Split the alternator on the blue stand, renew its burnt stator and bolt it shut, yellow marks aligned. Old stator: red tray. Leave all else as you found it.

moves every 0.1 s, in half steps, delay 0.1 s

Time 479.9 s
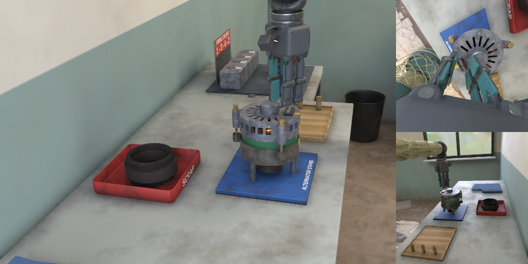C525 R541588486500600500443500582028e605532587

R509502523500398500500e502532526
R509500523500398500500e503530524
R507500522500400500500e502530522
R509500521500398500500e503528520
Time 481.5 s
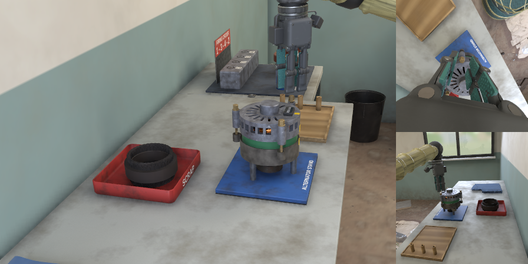C525 R547589504500600500530500405028e609555604

hold
hold
hold
R503506499500512500500
R503512499500528500500
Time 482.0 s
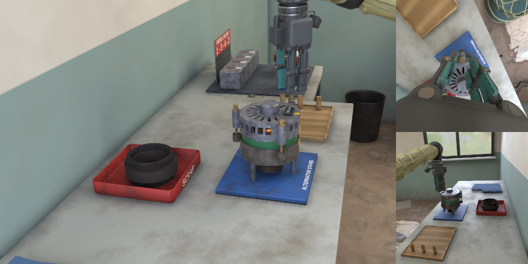C525 R547589504500600500533500406028e609555604

R501518498500542500500
R501522498500550500500
R502522501500544500500
R502514501500530500500
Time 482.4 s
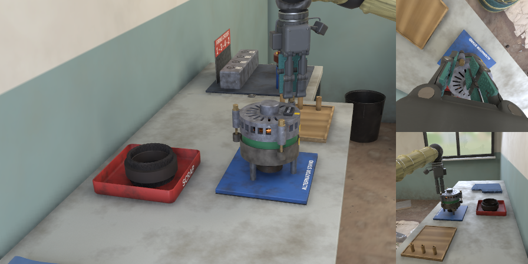C525 R548593504500600500505500400028e609554605

R501508498500516500500
R501502498500504500472e496506498
hold
hold
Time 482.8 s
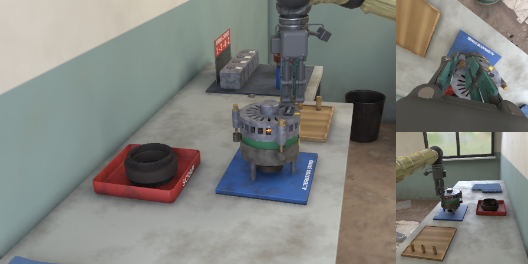C525 R548595504500600500490500400026e610555605

hold
R503500499500508500500
R503500499500542500500
R503500499501580498500
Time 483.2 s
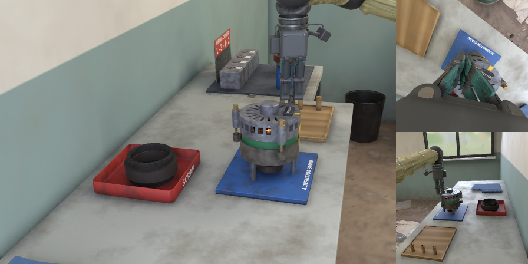C525 R548595504500600500488500401003e609555605

R503500499501598498500e504484497
R503500499500600500500
R503500499500602500500
R503500499501604498500e504482497
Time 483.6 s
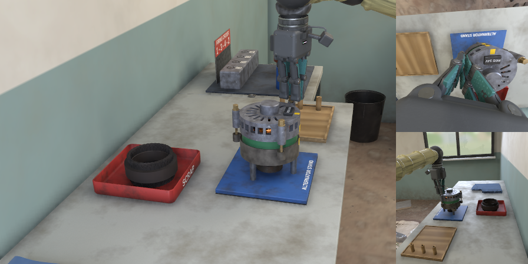C525 R548595504500600500429500429003e611551605

R503500499501606498500
R503500499500606500500
R503500499500606500500e506482497
R503500499500606500500
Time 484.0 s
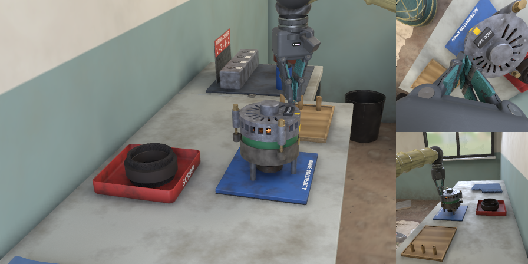C525 R548595504500600500401500490003e612547605

R503500499500606500500
R503500499500606500500e506478497
R503500499500606500500
R503500499500606500500
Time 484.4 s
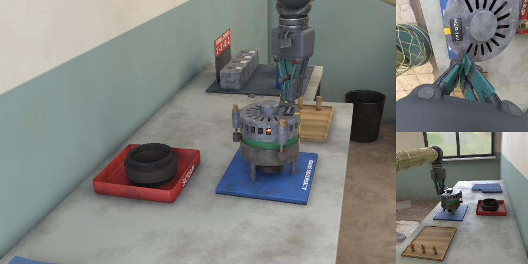C525 R548595504500600500430500572003e613542604

R503500499500608500500e507478495
R503502499500606500500
R503502499500606500500
R503502499500606500500
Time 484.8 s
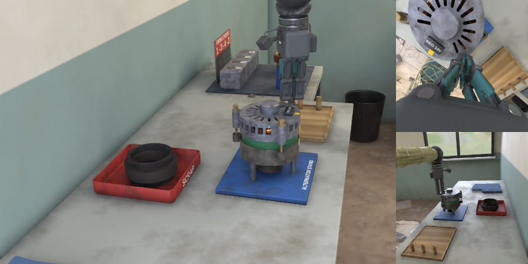C525 R548595504500600500503500600003e615537603

R503502499500606500500e508478493
R503502499500606500500
R503502499500606500500
R503502499500606500500e507474490
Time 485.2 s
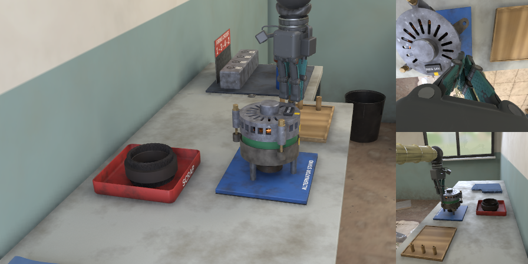C525 R548595504500600500573500568003e617532601

R501502498501604498500
R501502498501576498500
R501502498500534500500
R503502499500508500500
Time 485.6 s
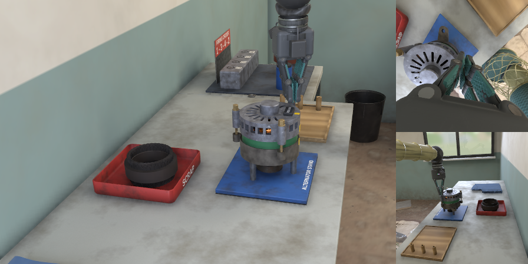C525 R548595504500600500600500505003e619526599

R503502499500502500500
hold
hold
R501502498500500500514
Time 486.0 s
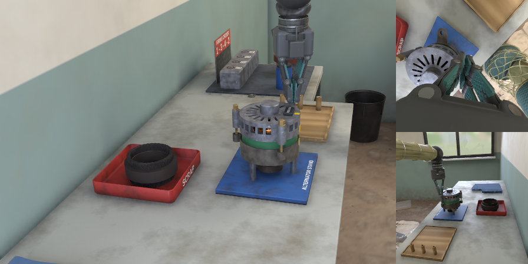C525 R548595504500600500600500500003e619525599

hold
hold
hold
R502498501500486500500
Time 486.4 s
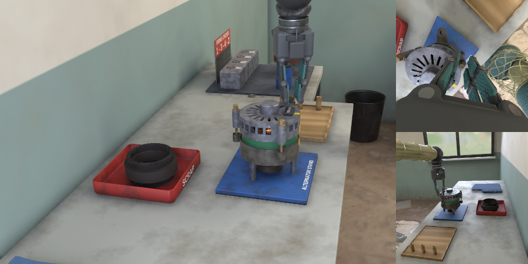C525 R548595504500600500600500500020e619525599

R500500500500446500500
R500500500500410500500e488530510
R500500500501396498500
R501500498501396498500
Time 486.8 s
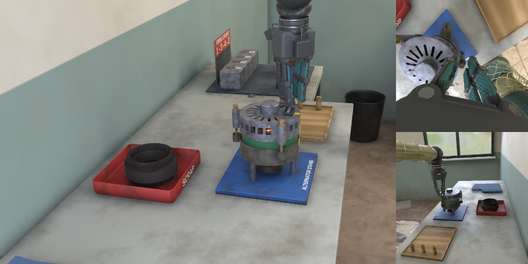C525 R548595504500600500593500537020e618529601

R501498498500396500500
R500500500500396500500e490532511
R500500500500394500500
R501500498498394499500
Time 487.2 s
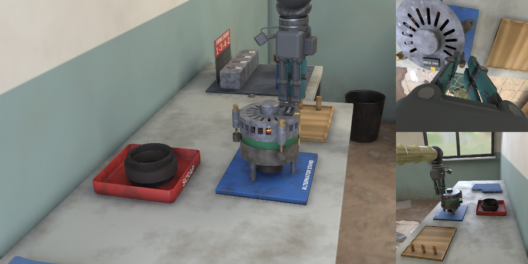C525 R548595504500600501539499592020e616535602

R501498498500394500500
R500498500500394500500e491526504
R501500498500394500500
R500502500500396500500
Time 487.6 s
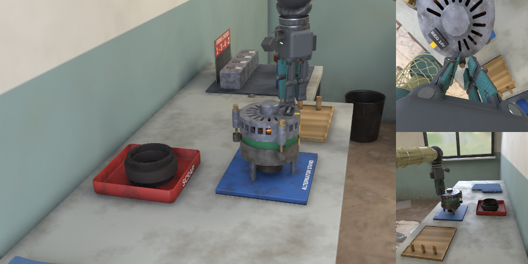C525 R548595504500600500461500592020e614540604

R500500500500394500500e491526504
R501498498500394500500
R500500500501394498500
R501500498501394498500e491520500
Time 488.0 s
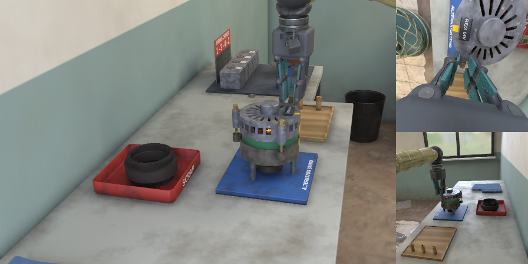C525 R548595504500600500407500537020e613545605

R501498498500396500500
R500500500500396500500e494524503
R500500500500396500500
R501502498500394500500
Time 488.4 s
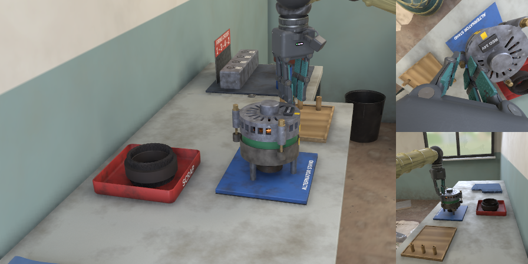C525 R548595504500600500409500460020e611550605

R501498498500396500500e493520501
R501498498500398500500
R498500499500400500500
R500500500500400500500
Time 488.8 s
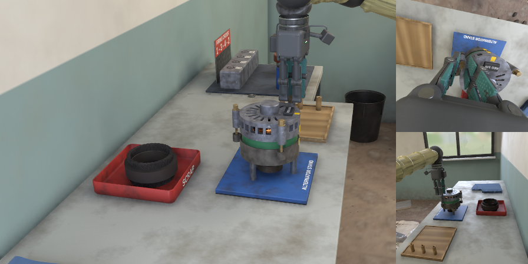C525 R548595504500600500464500407020e610554605

R503500499500400500500e495520502
R501500498500414500500
R498500499500432500500
R500500500502460501500
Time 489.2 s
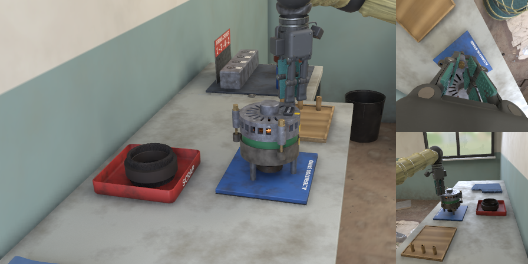C525 R548595504500600500534500406020e609557605

R501498498502486501500
R501498498
hold
R500500500500500500480
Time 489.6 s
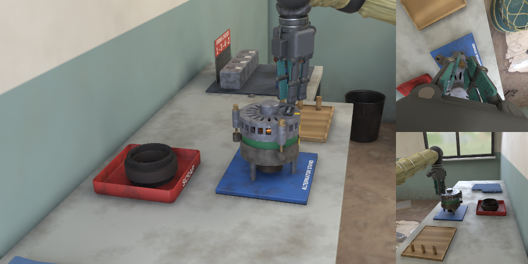C525 R548595504500600500551500414020e608558605

hold
hold
hold
hold
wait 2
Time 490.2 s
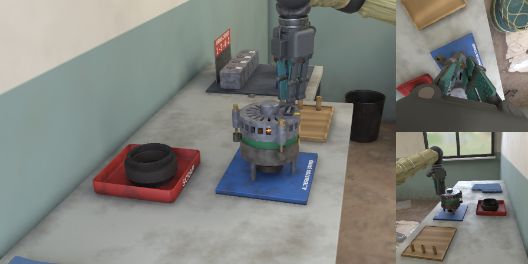C525 R548595504500600500551500414006e608558605

hold
R503498499500504500500
R503498499500534500500
R503498499500574500500e503492499
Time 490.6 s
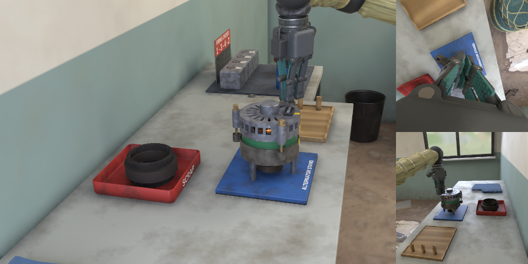C525 R548595504500600500550500413003e608558605

R503498499500596500500
R503498499500602500500
R503498499500602500500e504484500
R503498499500602500500
